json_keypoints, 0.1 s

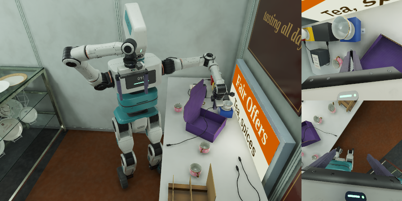R 353 -119 439, 0 0 -100, 0 -100 0, 128. L 271 522 94, -37 26 -89, 83 -33 -44, 10. Base. Camera 1231 -381 1030, -76 31 -57, 39 92 -3
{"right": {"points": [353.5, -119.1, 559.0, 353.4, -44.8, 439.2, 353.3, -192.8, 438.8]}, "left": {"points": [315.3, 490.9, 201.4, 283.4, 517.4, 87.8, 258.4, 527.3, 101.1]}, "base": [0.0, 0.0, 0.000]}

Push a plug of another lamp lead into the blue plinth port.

{"right": {"points": [353.4, -119.0, 559.0, 353.4, -44.9, 439.1, 353.3, -192.9, 438.9]}, "left": {"points": [302.4, 506.1, 165.8, 260.2, 536.1, 57.1, 244.8, 543.9, 67.1]}}
